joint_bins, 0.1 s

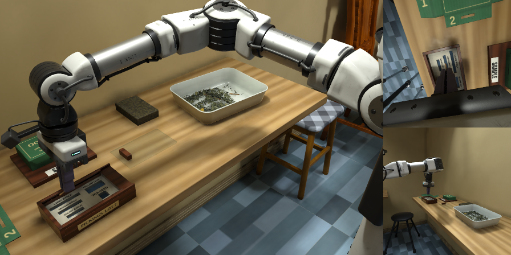R joints -20 100 -99 82 -78 76 -9, 528 533 867, -3 10 -99, 95 32 0, 3. Torso joints 595. Base. Camera -69 535 1375, 74 -36 -57, -44 -90 -1

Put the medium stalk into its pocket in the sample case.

128 127 127 128 127 127 128 11 128 128 128 128
